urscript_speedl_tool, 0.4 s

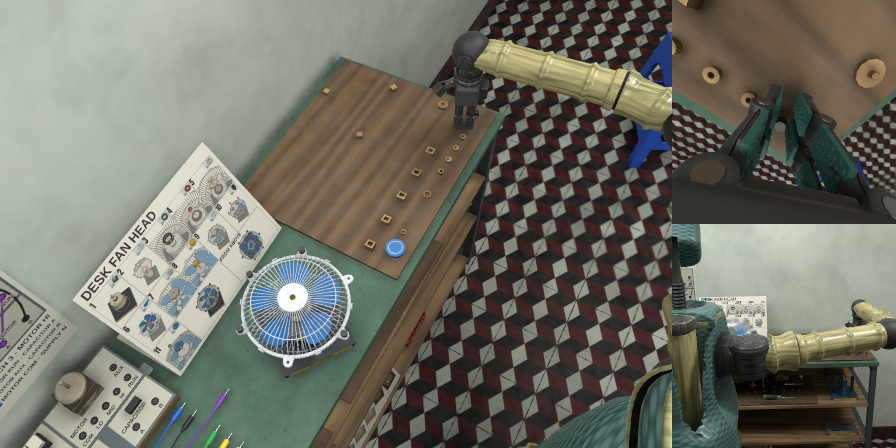R 213 1159 1001, 1 100 0, 19 0 98, 16. Base. Camera 1201, -9 85 52, 99 11 0

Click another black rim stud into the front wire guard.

speedl(in_tool([0.001, 0.000, -0.008, 0.00, 0.00, 0.00]), a=5)
rq_move(255)
set_base([0.000, 0.000, 0.000])
